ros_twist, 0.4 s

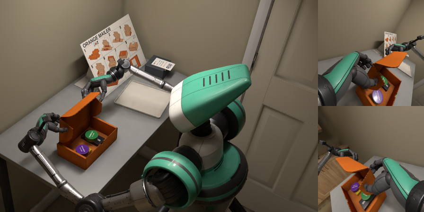R 608 -94 981, -34 78 -53, 89 45 9, 43, tips 15 18 124, 24 75 126, 6 75 125, -10 40 66, -22 39 59. L 611 108 981, -32 -79 -52, -90 43 -10, 43, tips 14 -17 125, 21 -76 125, 4 -75 126, -12 -76 121, -27 -78 109. Base. Camera -243 1056 2158, 32 -70 -64, -86 -50 12

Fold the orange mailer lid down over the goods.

right_twist: {linear: {x: -0.062, y: 0.002, z: -0.023}, angular: {x: 0.01, y: -0.55, z: 0.00}}
right_gripper: {position: 0.042}
right_thumb: {thumb_x: 0.000, thumb_y: 0.000, thumb_z: 0.000}
right_index: {index_x: 0.000, index_y: 0.000, index_z: 0.000}
right_middle: {middle_x: 0.000, middle_y: 0.000, middle_z: 0.000}
right_ring: {ring_x: 0.000, ring_y: 0.000, ring_z: 0.000}
right_little: {little_x: 0.000, little_y: 0.000, little_z: 0.000}
left_twist: {linear: {x: -0.062, y: -0.002, z: -0.020}, angular: {x: 0.02, y: -0.55, z: 0.02}}
left_gripper: {position: 0.041}
left_thumb: {thumb_x: -0.001, thumb_y: -0.003, thumb_z: 0.001}
left_index: {index_x: 0.000, index_y: 0.000, index_z: 0.000}
left_middle: {middle_x: 0.000, middle_y: 0.000, middle_z: 0.000}
left_ring: {ring_x: 0.000, ring_y: 0.000, ring_z: 0.000}
left_little: {little_x: 0.000, little_y: 0.000, little_z: 0.000}
cmd_vel: {linear: {x: 0.000, y: 0.000}, angular: {z: 0.000}}
